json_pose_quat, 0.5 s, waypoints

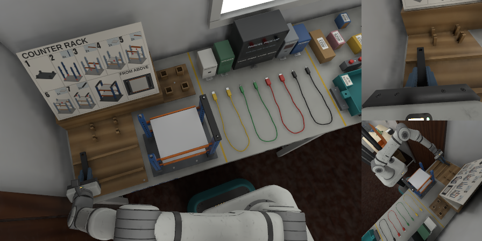R 467 554 844, 78 -4 -62, -6 -100 -1, 21. Camera 206 235 1894, 30 -10 -95, -35 -94 -1
{"arm": {"position": [0.467, 0.554, 0.844], "rotation": [0.007, 0.899, -0.029, 0.436], "gripper": 0.021}}

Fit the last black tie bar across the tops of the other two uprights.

{"arm": {"position": [0.459, 0.427, 0.997], "rotation": [0.007, 0.900, -0.030, 0.436], "gripper": 0.000}}
